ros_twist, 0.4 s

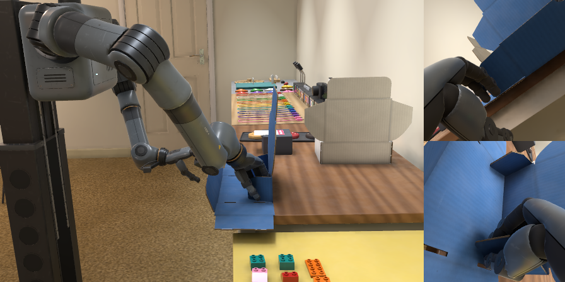R 550 -80 800, 37 -12 -92, 36 93 2, 0, tips 16 36 123, 24 50 122, 6 51 123, -13 52 119. L 375 192 778, 72 0 -70, -70 1 -72, 52, tips 17 -12 124, 27 -80 125, 6 -81 125, -16 -82 121. Base. Camera 511 -1220 1247, -7 97 -25, 100 6 -4

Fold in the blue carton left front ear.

right_twist: {linear: {x: -0.001, y: -0.004, z: 0.000}, angular: {x: 0.00, y: 0.00, z: 0.00}}
right_gripper: {position: 0.000}
right_thumb: {thumb_x: 0.000, thumb_y: 0.000, thumb_z: 0.000}
right_index: {index_x: 0.000, index_y: 0.000, index_z: 0.000}
right_middle: {middle_x: 0.000, middle_y: 0.000, middle_z: 0.000}
right_ring: {ring_x: 0.000, ring_y: 0.000, ring_z: 0.000}
left_twist: {linear: {x: 0.048, y: 0.007, z: 0.014}, angular: {x: 0.00, y: 0.04, z: 0.03}}
left_gripper: {position: 0.052}
left_thumb: {thumb_x: 0.000, thumb_y: 0.000, thumb_z: 0.000}
left_index: {index_x: 0.000, index_y: 0.000, index_z: 0.000}
left_middle: {middle_x: 0.000, middle_y: 0.000, middle_z: 0.000}
left_ring: {ring_x: 0.000, ring_y: 0.000, ring_z: 0.000}
cmd_vel: {linear: {x: 0.000, y: 0.000}, angular: {z: 0.002}}
